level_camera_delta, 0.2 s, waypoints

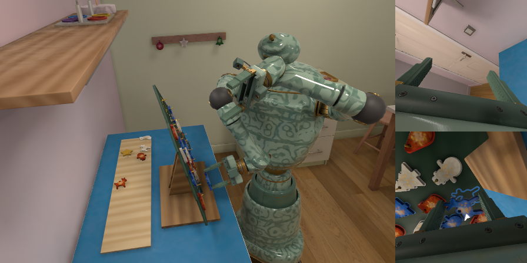R 21 727 893, -94 32 -11, 33 87 -36, 67. L 70 300 683, -72 16 -68, -11 94 33, 110. Base. Camera 862, -2 49 87, 100 4 0

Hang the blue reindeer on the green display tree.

R501508494502496504490 L500500500500500500501
